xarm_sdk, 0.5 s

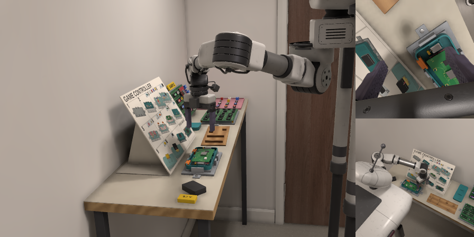R 615 -46 105, 1 1 -100, -93 36 0, 91. Base. Camera 328 1249 483, 27 -93 -25, -96 -26 -6
arm.set_servo_cartesian([615.2, -45.8, 105.3, -179.9, 0.4, -111.3])
arm.set_gripper_position(705)
base.move(0.0, 0.0, 0.0)

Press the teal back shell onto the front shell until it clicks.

arm.set_servo_cartesian([658.4, -177.8, 118.5, -179.9, 0.2, -139.4])
base.move(-0.2, 0.0, 0.0)
